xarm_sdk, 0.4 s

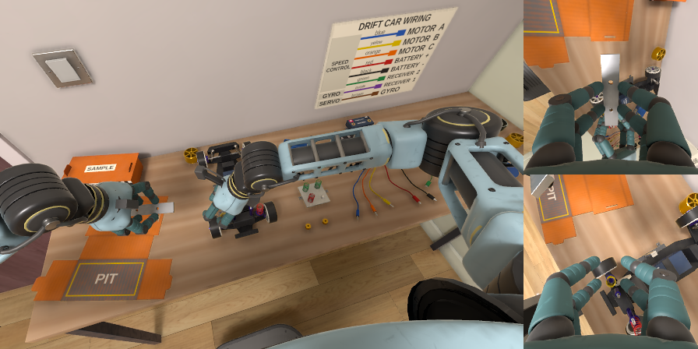R 432 -3 142, 26 43 -87, 86 -51 0, 27, tips 19 -22 131, 19 21 131, -19 22 131, -19 -22 131. L 436 140 203, 37 -27 -89, 88 -22 43, 18, tips 19 17 131, 19 -17 131, -19 -16 131, -19 18 131. Base. Head -17 53. Camera 125 -21 656, 58 -18 -80, -29 -96 0
right.set_servo_cartesian([431.5, -3.4, 141.9, 179.9, -30.1, 59.5])
right.set_gripper_position(204)
right.move_thumb(18.6, -21.6, 130.9)
right.move_index(18.6, 21.4, 131.2)
right.move_middle(-18.6, 21.9, 130.9)
right.move_ring(-18.6, -21.7, 131.0)
left.set_servo_cartesian([436.4, 139.8, 203.4, 154.4, 8.7, 71.6])
left.set_gripper_position(135)
left.move_thumb(18.6, 16.8, 130.9)
left.move_index(18.6, -17.2, 130.8)
left.move_middle(-18.6, -16.0, 131.3)
left.move_ring(-18.6, 17.5, 130.9)
base.move(0.0, 0.0, 0.0)
head.move(-17.1, 52.7)

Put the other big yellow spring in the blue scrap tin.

right.set_servo_cartesian([431.6, -2.8, 119.2, 179.9, -30.0, 59.5])
right.set_gripper_position(79)
right.move_thumb(18.6, -12.9, 130.9)
right.move_index(18.6, 12.9, 131.2)
right.move_middle(-18.6, 13.4, 130.9)
right.move_ring(-18.6, -13.2, 131.0)
left.set_servo_cartesian([436.4, 139.7, 203.5, 154.4, 8.7, 71.6])
left.set_gripper_position(18)
left.move_thumb(18.6, 12.4, 129.7)
left.move_index(18.6, -9.8, 128.6)
left.move_middle(-18.6, -7.2, 128.4)
left.move_ring(-18.6, 10.1, 128.7)
